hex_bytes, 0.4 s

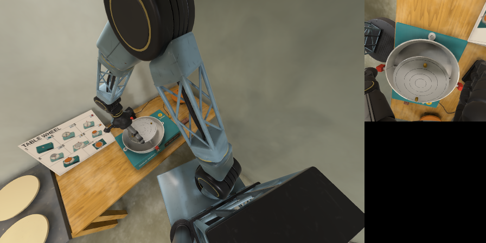R -334 672 400, 3 100 -4, -81 5 59, 152, tips 0 -119 156, 30 119 160, 0 118 160, -30 116 165. Camera 1626, 0 81 59, 100 0 0

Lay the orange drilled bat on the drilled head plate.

67582D80F7BE7B87B3000800800800800800800800800800800800800
